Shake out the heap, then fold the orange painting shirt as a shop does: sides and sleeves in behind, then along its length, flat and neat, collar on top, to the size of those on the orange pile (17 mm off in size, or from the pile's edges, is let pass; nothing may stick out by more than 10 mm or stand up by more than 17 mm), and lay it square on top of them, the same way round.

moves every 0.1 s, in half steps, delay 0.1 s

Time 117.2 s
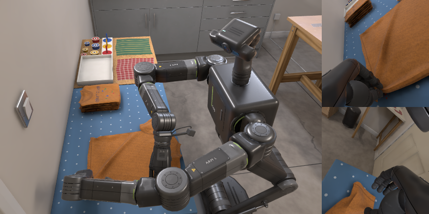C541 R507707383500600500492500400040t515519625i521574625m504575625r488575622l472577609e485656482 L436721379500600500520500402000t516459625i522446627m503450625r488453622l472451609e512661346

R500530471497504501500
R500534480e509536480
R499538487e508550486
R501538494500500500500e509544491
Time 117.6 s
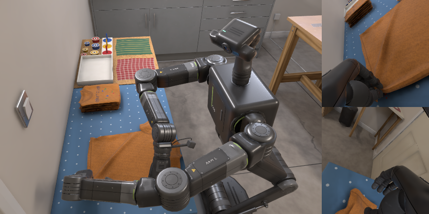C541 R507713376500600500490500401040t515519625i521574625m504575625r488575622l472577609e487662476 L436721379500600500520500402000t516459625i522446627m503450625r488453622l472451609e512661346

R499534497
R500516500
R504506502
hold
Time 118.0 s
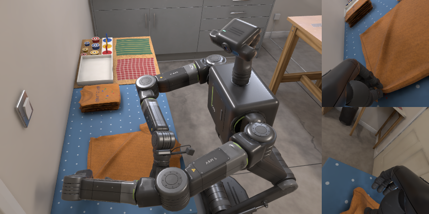C541 R507720374500600500490500401040t515519625i521574625m504575625r488575622l472577609e489668475 L436721379500600500520500402000t516459625i522446627m503450625r488453622l472451609e512661346

hold
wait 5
R501500503
R501504503
R501508503
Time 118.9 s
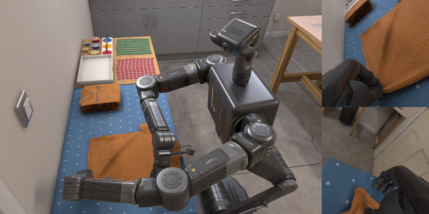C541 R507721374500600500490500401040t515519625i521574625m504575625r488575622l472577609e489668475 L436721379500600500520500402000t516459625i522446627m503450625r488453622l472451609e512661346

R501510503
R501510503e504520500
R502510501e504526500
R502508501e504524500
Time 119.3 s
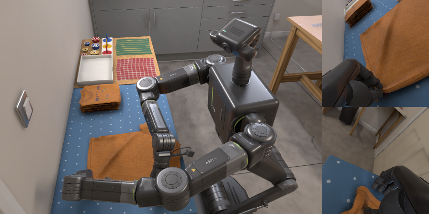C541 R507723374500600500490500401040t515519625i521574625m504575625r488575622l472577609e489671475 L436721379500600500520500402000t516459625i522446627m503450625r488453622l472451609e512661346

R501508503e506520501
R501510503e504516500
R501498503e498498499
Re498496499
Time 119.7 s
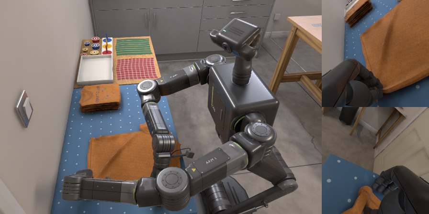C541 R507724374500600500490500401040t515519625i521574625m504575625r488575622l472577609e490674475 L436721379500600500520500402000t516459625i522446627m503450625r488453622l472451609e512661346

R502498501
hold
Rt499500499
hold
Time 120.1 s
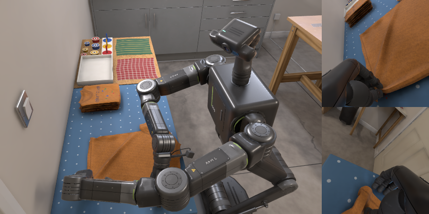C541 R507724374500600500490500401040t515519625i521574625m504575625r488575622l472577609e490674475 L436721379500600500520500402000t516459625i522446627m503450625r488453622l472451609e512661346

hold
R501500503
R501502503
R501502503t500501500
R501504503i500498500m500498500r500497500l500498500
Rt500502500m500499500r500494500l500494500
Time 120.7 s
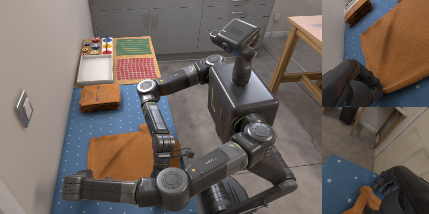C541 R507724374500600500490500401040t515519624i521574625m504575625r488575622l472577609e490674475 L436721379500600500520500402000t516459625i522446627m503450625r488453622l472451609e512661346

R502504505t501511499i500494499m500498500
R501504507t500503500i500497500m500497500r500498500l500498500
R501504507t500503500i500496500m500496500r500498500l500497500
R501502507t500502501i500497501m500496501r500498500
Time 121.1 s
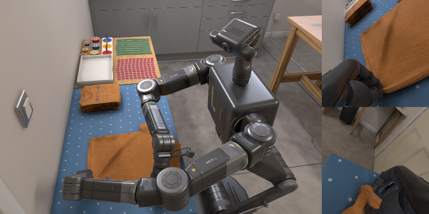C541 R507724375500600500490500401032t515524623i521569625m504572625r488570622l472572609e490674475 L436721379500600500520500402000t516459625i522446627m503450625r488453622l472451609e512661346

R501502507i500496500m500496500r500495500l500495500
R500504509i500496500m500495500
R500504509t500503501i500495500m500495500r500495500l500495500
R500504509t500503500m500495500
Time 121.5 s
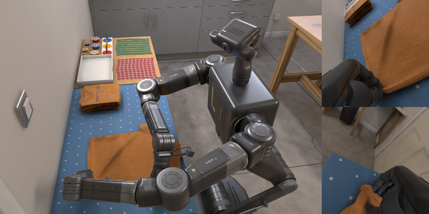C541 R507724376500600500490500401025t515527624i521566625m504567625r488566622l472568609e489674476 L436721379500600500520500402000t516459625i522446627m503450625r488453622l472451609e512661346

R501504507t500503500i500495500m500495500r500496500l500495500
R503504508t500503500m500495500
R503502508i500495500m500495500r500495500l500496500
R500504509t500503501m500496500l500497500
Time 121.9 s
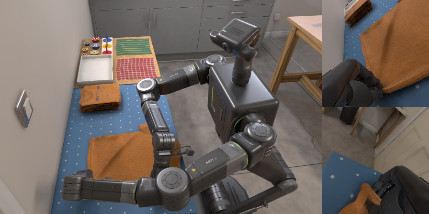C541 R507724377500600500490500401016t515531624i521561626m504562625r488562622l472563609e489674477 L436721379500600500520500402000t516459625i522446627m503450625r488453622l472451609e512661346

R501504507t500503501i500495500m500495500r500495499l500495500
R501504507t500503501i500494500m500495500r500494499l500494500
R500504509t500504500i500494500m500495500r500494500l501494500
Rt500505500i500494499m500494500l501494500
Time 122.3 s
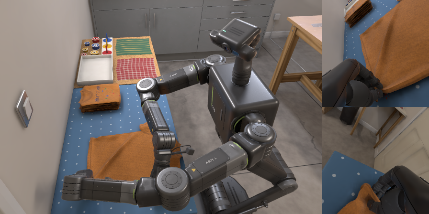C541 R507724378500600500490500401005t515536625i521555626m504555626r488556621l472557610e489674478 L436721379500600500520500402000t516459625i522446627m503450625r488453622l472451609e512661346

R500504504t500505500i500493498m500494500r500495500l500494500
Rt500505500m500494499r500495500
Rt501512496i499491497m500495498
Rt502526489i498483493m501492495
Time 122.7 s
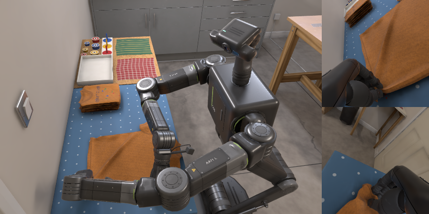C541 R507724378500600500490500401000t515538625i521553626m504551627r488549622l472550610e489674479 L436721379500600500520500402000t516459625i522446627m503450625r488453622l472451609e512661346

Rt504536481i497477489m501489493
hold
R500500504m502490495 L501496503
R501488507499498502500i497478490m503492496 L501492503
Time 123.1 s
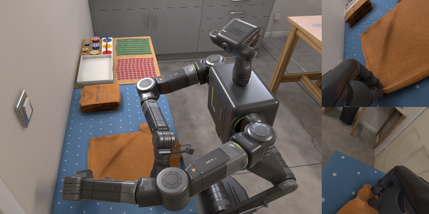C541 R507724378500600500490500401000t515540625i522552626m502548624r488547622l472549610e489674479 L436721379500600500520500402000t516459625i522446627m503450625r488453622l472451609e512661346

R502474510497496501500 L502488505497500501500
R501464513496494500500 L501486507496500500500
R499458517494494499500 L500484509
R499458522493492501500 L500486509496498500500
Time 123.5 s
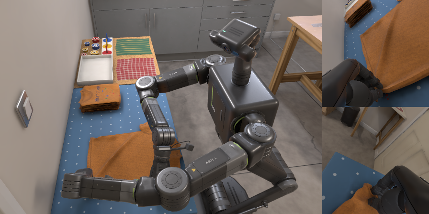C541 R507720380500600498492498400000t516540625i522552626m505549625r488547622l472549610e488673481 L435719379500600499520498402000t516459625i522446627m503450625r488453622l472451609e512660346

R500460524493492501500 L501486512494498499500
R499464528493492501500 L501488512494500499500
R497466531491490500500 L499488513494500499500
R494468537491490500500 L498488514492500499500
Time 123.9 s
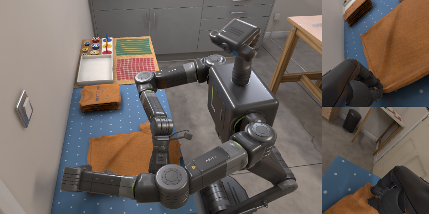C541 R506712384499600493498493400000t516540625i522552626m505549625r488547622l472549610e486670488 L435717381501600495521495402000t516459625i522446627m503450625r488453622l472451609e512658347

R495472541492490499500 L499488517492500499500
R494476543492490499500 L501490518492500499500
R494480543492490499500 L499492517492500499500
R494482543492492499500e503496556 L500492515492500499500
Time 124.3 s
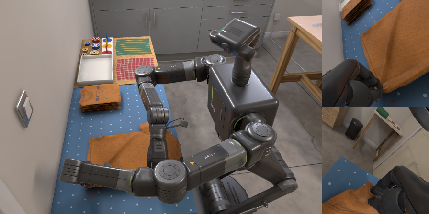C541 R505706392500599487505487401000t516540625i522552626m505549625r488547622l472549610e485669498 L435715384502599489521489403000t516458625i522446627m503450625r488453622l472451609e510656349

R494486543492492499500e506498555 L500494515492500499500
R495490540494494499500e507502549 L500494515494500499500
R498494530494494499500e506504536 L501496512496500500500
R498496514
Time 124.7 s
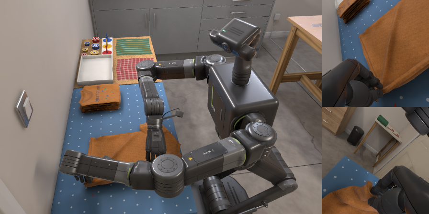C541 R503703400502598481511481402000t516540624i522552626m505549625r488547622l472549610e486669510 L434714386503599484521484404000t516458625i522446627m503450625r488453622l472451609e509654353

R500498504 L502496501
hold
hold
hold
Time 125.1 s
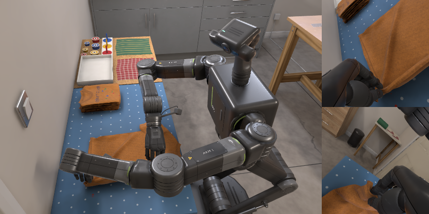C541 R503703402502598479512479403000t516540624i522552626m505549625r488547622l472549610e487669512 L434714387503599483521483404000t516458625i522446627m503450625r488453622l472451609e508654353

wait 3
R500502511497498501500 L502500505496500498500
R499504522494496499500 L500500509495502498500
R497506531492494499500 L500500515492502499500
R495508535490492498500 L499500517492502499500
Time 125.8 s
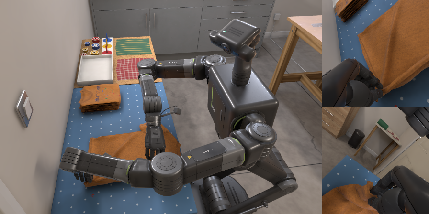C541 R502704404503597478513478403000t516540624i522552626m505549625r488547622l472549610e488670515 L434714387504598481520481404000t516458625i522446627m503450625r488453622l472451609e508654355

R494512537490492498500 L501502518490502498500
R494516539490492498500 L501504518490502498500
R494518539490490498500 L499504517490502498500
R494520539490490498500 L499506517488500497500
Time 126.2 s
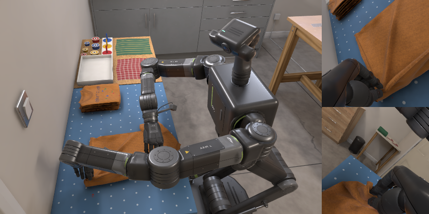C541 R501707411506596471518470406000t516540624i522552626m505549625r488547622l472549610e492674525 L433715391505597475518474405000t516458625i522446627m503450625r488453622l472451609e506653360

R493522536492492499500 L499508517487500499500
R493524534492492499500 L499508517489500500500
R494524532492492499500i497477489 L500508515490500498500
R496526529493492497500 L501510513490500498500
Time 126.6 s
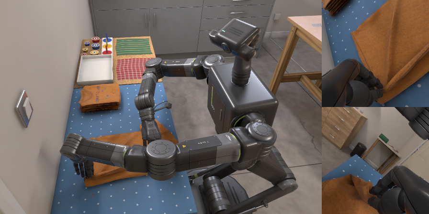C541 R499712419509593465524464410000t516540624i522552626m505549625r488547622l472549610e497680533 L432717394507594467518466408000t516458625i522446627m503451625r488453622l472451609e504654366

R495528526495492498500 L501510513491500500500
R496526523496494498500 L501510512492500499500
R496522518496496498500 L500508509494500499500
R498520514496496498500 L501508507494500499500
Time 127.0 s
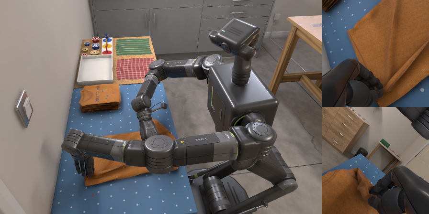C541 R498717425513591461528459413000t516540624i522552626m505549625r488547622l472549610e502685538 L432720397508592461517460410000t516458625i522446627m503451625r488453622l472451609e502655373

R499510508
hold
R503498499
hold
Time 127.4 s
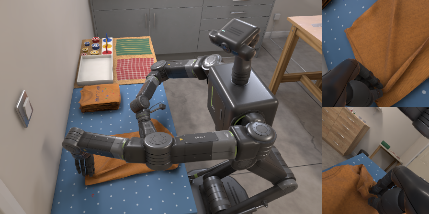C541 R497720427514591460529458414000t516540624i522552626m505549625r488547622l472549610e504687539 L432721398509590458517457411000t516458625i523446627m503450625r488453622l472451609e502656376

hold
hold
hold
R502498496 L503498497
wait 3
